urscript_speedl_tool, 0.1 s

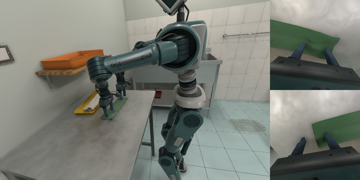R -155 495 950, -2 100 -5, -30 -5 -95, 66. L -228 488 728, 1 100 6, -31 6 -95, 66. Base. Camera 1330, -4 42 91, 99 10 0

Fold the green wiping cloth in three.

speedl(in_tool([0.000, 0.000, 0.000, 0.00, 0.00, 0.00]), a=5) # right
rq_move(102) # right
speedl(in_tool([0.008, 0.027, -0.008, 0.00, 0.00, 0.00]), a=5) # left
rq_move(103) # left
set_base([0.000, 0.000, 0.00])
